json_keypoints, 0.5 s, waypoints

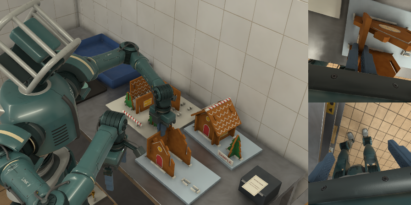R 336 -108 1170, 0 0 -100, 0 -100 0, 110. L 385 300 999, 0 -1 -100, 85 -53 0, 8. Base. Camera 634 -852 2061, -19 77 -61, 97 26 2
{"right": {"points": [335.6, -108.2, 1290.2, 335.7, -42.9, 1170.3, 335.6, -172.9, 1170.0]}, "left": {"points": [385.7, 300.9, 1118.9, 397.0, 293.0, 998.9, 373.4, 307.6, 998.9]}, "base": [0.0, 0.0, 0.000]}

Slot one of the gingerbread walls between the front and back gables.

{"right": {"points": [335.6, -108.2, 1290.2, 335.7, -42.9, 1170.3, 335.5, -172.9, 1170.0]}, "left": {"points": [385.8, 301.1, 1105.7, 397.1, 293.1, 985.7, 373.5, 307.8, 985.7]}, "base": [0.1, 0.0, 0.000]}
